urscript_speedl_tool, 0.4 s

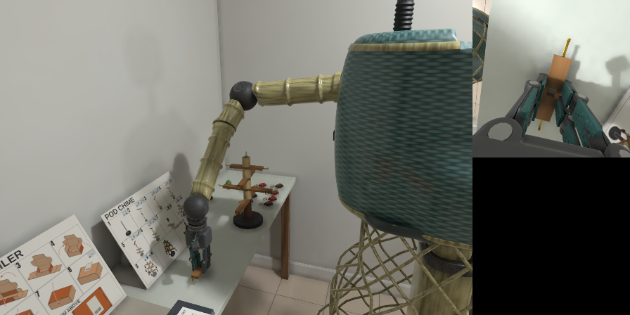R -155 758 1018, 0 100 0, -94 1 33, 25. Base. Camera 803, -1 33 94, 100 4 0

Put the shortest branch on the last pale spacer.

speedl(in_tool([-0.136, 0.000, -0.142, -0.04, -0.06, -0.02]), a=5)
rq_move(254)
set_base([0.000, 0.000, 0.000])
